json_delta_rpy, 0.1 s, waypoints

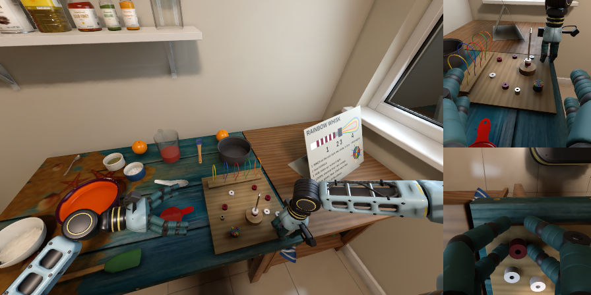R 333 -298 786, -1 0 -100, -1 100 0, 13, tips 19 -14 131, 19 15 131, -19 18 131, -19 -17 132. L 416 48 937, 14 -96 -26, -99 -15 0, 112, tips 19 66 131, 19 -66 131, -19 -66 131, -19 66 131. Base. Camera 135 -20 1389, 74 -17 -65, -22 -97 0

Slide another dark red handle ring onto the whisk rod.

{"right": {"position": {"x": 0.1, "y": -0.4, "z": 0.1}, "grip": 0.02, "thumb": {"thumb_x": 0.0, "thumb_y": 6.0, "thumb_z": 0.0}, "index": {"index_x": 0.0, "index_y": -6.0, "index_z": 0.0}, "middle": {"middle_x": 0.0, "middle_y": 1.3, "middle_z": -0.3}, "ring": {"ring_x": 0.0, "ring_y": 0.5, "ring_z": -0.3}}, "left": {"position": {"x": -0.2, "y": 0.1, "z": 0.1}, "middle": {"middle_x": 0.0, "middle_y": -0.1, "middle_z": 0.0}, "ring": {"ring_x": 0.0, "ring_y": 0.1, "ring_z": 0.0}}, "base": {"forward": -0.1, "left": 0.3, "turn_left": 0.0}}
